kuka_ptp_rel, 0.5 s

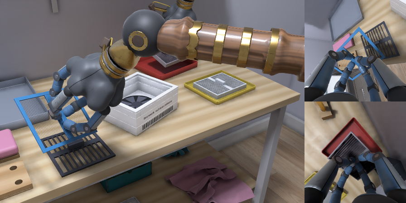R joints 24 20 -39 72 5 -71 115, 750 -223 95, 31 -6 -95, -18 -98 0, 5, tips 0 -13 178, 27 0 178, 0 12 178, -26 0 178. L joints 26 -14 -5 106 1 -48 68, 598 416 160, 66 22 -72, 7 -97 -23, 6, tips 0 11 178, 26 0 178, 0 -14 178, -27 0 178. Torso joints 606. Base. Camera 59 787 544, 53 -69 -49, -79 -62 0

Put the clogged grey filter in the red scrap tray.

R: PTP_REL {A1 -0.25, A2 0.11, A3 0.00, A4 -0.35, A5 0.00, A6 0.24, A7 0.21}
R: GRIP(0.0)
L: GRIP(0.0)
L: SET_thumb({thumb_x 1.0, thumb_y 0.1, thumb_z 0.0})
